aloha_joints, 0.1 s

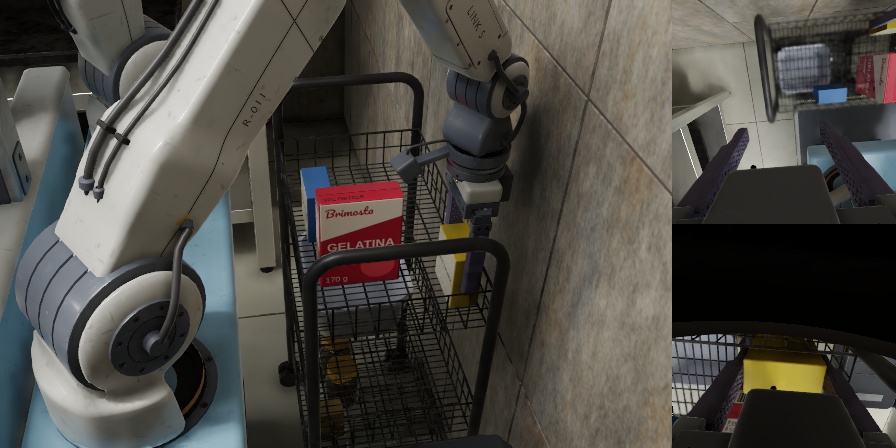R joints -33 36 108 1 37 33, 632 46 539, -1 0 -100, 0 -100 0, 69. L joints 31 -13 120 0 73 -31, 492 314 788, 0 0 -100, 0 -100 0, 80. Torso joints 353. Camera 384 -595 1129, 12 78 -62, 99 -15 0
[0.549, -0.233, 2.097, 0.000, 1.278, -0.549, 1.00, -0.578, 0.636, 1.877, 0.011, 0.641, 0.572, 0.86, 0.353]

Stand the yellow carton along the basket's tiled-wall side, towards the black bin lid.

[0.549, -0.233, 2.097, 0.000, 1.278, -0.549, 1.00, -0.576, 0.634, 1.884, 0.012, 0.628, 0.570, 1.00, 0.353]
